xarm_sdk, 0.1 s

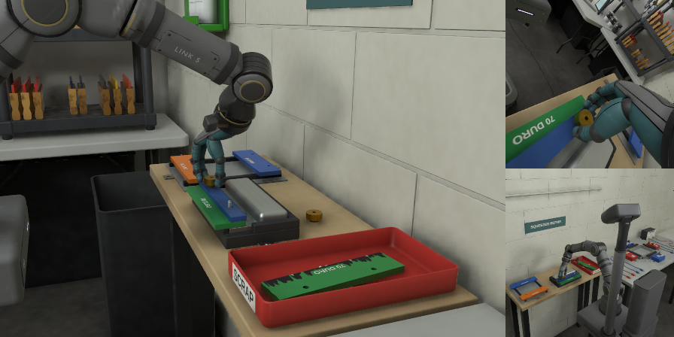R 494 45 64, 1 0 -100, -32 95 0, 34, tips 12 16 105, 20 62 105, 5 62 105. Base. Camera 245 -834 342, 34 90 -27, 94 -35 0
arm.set_servo_cartesian([494.0, 45.5, 63.6, -179.9, 0.5, -161.2])
arm.set_gripper_position(358)
arm.move_thumb(12.1, 15.6, 104.7)
arm.move_index(20.0, 62.2, 105.2)
arm.move_middle(5.3, 62.1, 105.4)
base.move(0.0, 0.0, 0.0)

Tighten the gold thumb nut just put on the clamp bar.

arm.set_servo_cartesian([494.1, 43.8, 63.2, -180.2, 0.0, -122.2])
arm.move_thumb(12.2, 15.7, 104.7)
arm.move_index(20.0, 62.0, 105.2)
arm.move_middle(5.7, 63.1, 105.4)
base.move(-0.1, 0.1, 0.0)
